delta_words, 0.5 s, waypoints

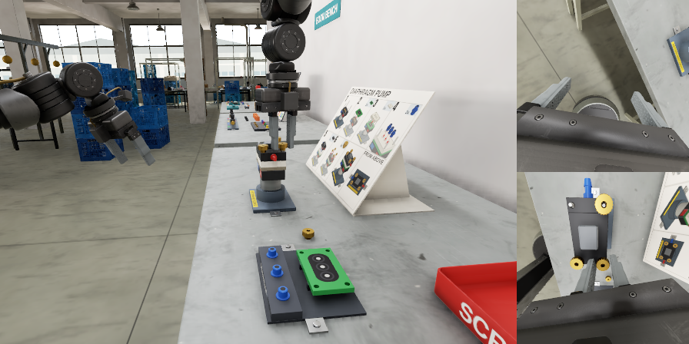R 52 142 675, 0 100 0, 94 0 34, 27. L -310 187 734, 32 91 27, 81 -11 -58, 110. Base. Camera 298, -1 29 96, 100 2 0

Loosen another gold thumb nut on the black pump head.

R right 0 cw 69 L right 0 B500500500
